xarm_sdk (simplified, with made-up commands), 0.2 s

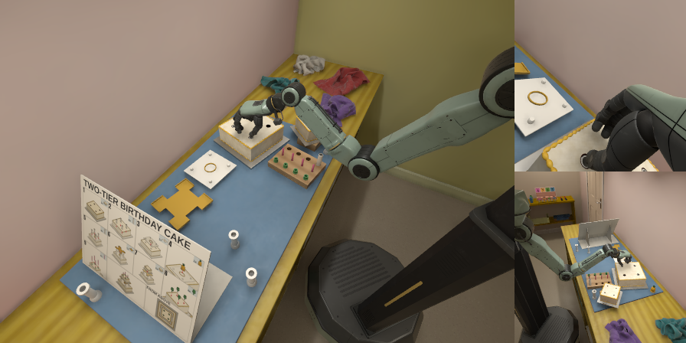R 596 422 132, 16 19 -97, 62 75 24, 30, tips 19 31 149, 31 80 150, 8 80 149, -13 48 80. Base. Camera -168 654 790, 62 -23 -75, -35 -94 -1
arm.set_servo_cartesian([595.7, 422.4, 132.1, 165.8, 0.1, 140.2])
arm.set_gripper_position(218)
arm.move_thumb(18.8, 31.5, 148.5)
arm.move_index(31.0, 80.0, 149.5)
arm.move_middle(8.2, 80.4, 149.2)
arm.move_ring(-13.3, 48.3, 79.6)
base.move(0.0, 0.0, 0.0)

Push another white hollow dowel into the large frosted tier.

arm.set_servo_cartesian([595.8, 422.5, 120.0, 165.8, 0.1, 140.2])
arm.move_thumb(19.1, 31.7, 148.4)
arm.move_index(31.0, 80.7, 149.6)
arm.move_middle(7.7, 81.1, 149.2)
arm.move_ring(-13.4, 48.3, 79.8)
